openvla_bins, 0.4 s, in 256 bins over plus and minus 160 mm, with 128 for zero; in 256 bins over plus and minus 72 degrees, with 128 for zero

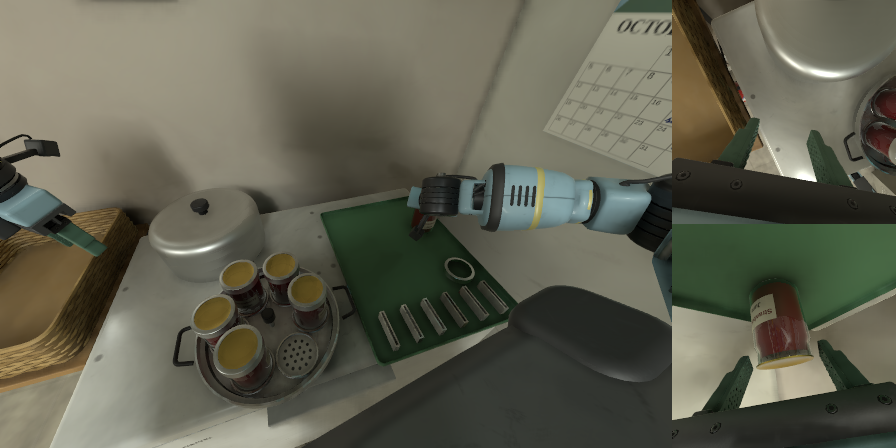R 259 -53 648, 28 -1 96, -93 -25 27, 79. L -440 33 402, 4 61 79, 95 22 -22, 58. Base. Camera 498, 0 -74 -68

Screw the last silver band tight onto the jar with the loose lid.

127 122 115 124 127 131 203 128 128 128 128 128 128 134 128 128 128
